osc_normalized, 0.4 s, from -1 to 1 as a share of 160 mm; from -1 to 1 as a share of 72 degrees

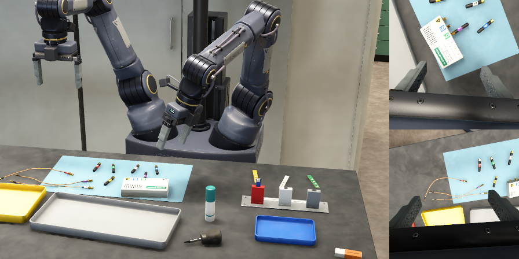R 426 -321 270, 0 0 -100, 0 100 0, 110. L 488 33 148, 5 -32 -94, -90 40 -18, 88. Camera 1938 412 845, -89 -19 -40, -22 98 1

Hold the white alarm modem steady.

[0.000, 0.000, 0.000, 0.000, 0.000, 0.000, -1.00, 0.141, -0.099, -0.431, -0.151, 0.152, 0.388, -0.60]
